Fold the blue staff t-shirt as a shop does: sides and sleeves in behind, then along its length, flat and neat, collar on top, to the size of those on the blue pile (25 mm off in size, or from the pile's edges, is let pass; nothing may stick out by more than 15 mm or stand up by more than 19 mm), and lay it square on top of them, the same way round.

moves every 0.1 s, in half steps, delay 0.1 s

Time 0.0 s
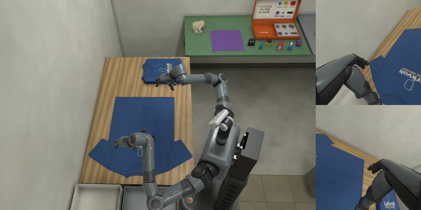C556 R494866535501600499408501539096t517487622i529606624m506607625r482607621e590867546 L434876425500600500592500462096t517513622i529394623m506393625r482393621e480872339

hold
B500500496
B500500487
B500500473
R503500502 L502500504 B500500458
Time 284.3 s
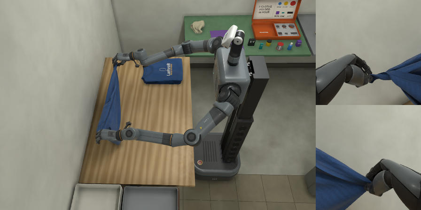C556 R403867590439579501421439501002t514538623i524556625m506558627r487549621e538843609 L397860430439580501580561499000t519453622i525437623m506445627r487446621e533835416

R500500500
hold
hold
R502498501
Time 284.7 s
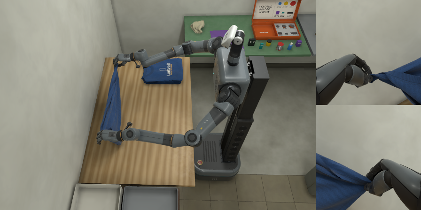C556 R403868590440580501420440500002t514538623i524556625m506558627r487549621e539844609 L397861430440580501580560499000t519453622i525437623m506445627r487446621e534836416

hold
hold
hold
hold
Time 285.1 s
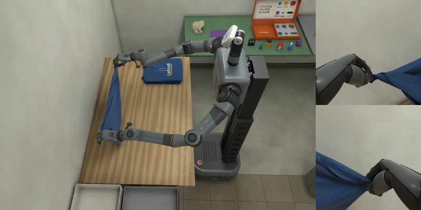C556 R403868590439580501420439500002t514538623i524556625m506558627r487549621e539843609 L397861430440580501580560499000t519453622i525437623m506445627r487446621e534836416

hold
hold
hold
hold
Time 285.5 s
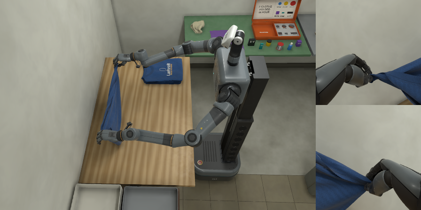C556 R403868590440580501420440500002t514538623i524556625m506558627r487549621e539843609 L397861430440580501580560499000t519453622i525437623m506445627r487446621e533836416

hold
hold
hold
hold
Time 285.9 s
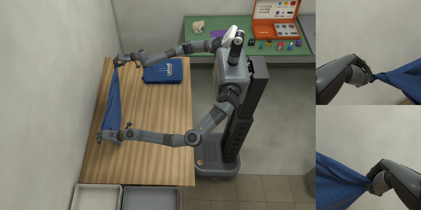C556 R403868590440580501420440500002t514538623i524556625m506558627r487549621e539843609 L397861430440580501580560499000t519453622i525437623m506445627r487446621e533836416

hold
R512506500499500497500 L512508500498500499500e508498491
R523514500 L523516500499500497500
R531520500499500497500 L529520499499500497500
